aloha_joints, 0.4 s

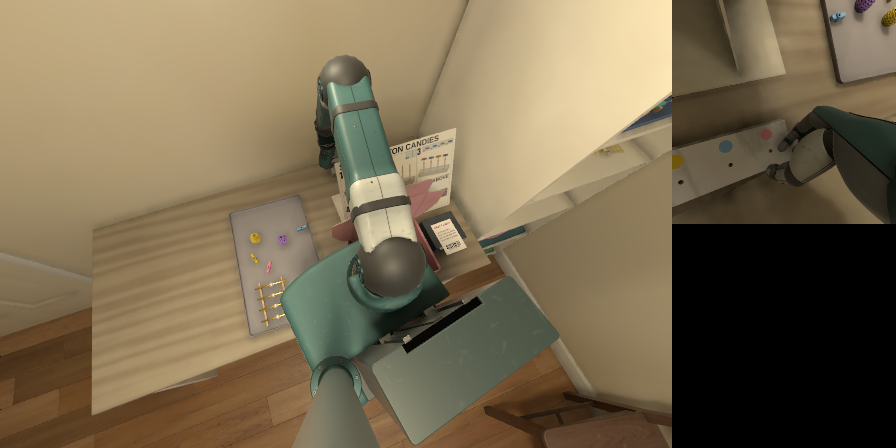R joints 16 70 83 22 -127, 586 -191 52, 29 -58 -76, -23 73 -64, 13, tips 15 25 124, 16 63 124, 6 44 74. Torso joints 795. Base. Head -30 66. Camera -9 144 944, 36 -20 -91, -49 -87 0
[0.284, 1.216, 1.444, 0.387, -2.221, 0.14, 0.015, 0.025, 0.124, 0.016, 0.063, 0.124, 0.006, 0.044, 0.074, 0.795, 0.000, 0.000, 0.000, -0.515, 1.148]

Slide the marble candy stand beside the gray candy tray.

[0.261, 1.220, 1.449, 0.379, -2.222, 0.23, 0.015, 0.025, 0.124, 0.013, 0.082, 0.126, 0.006, 0.044, 0.074, 0.795, 0.000, 0.000, 0.000, -0.515, 1.148]
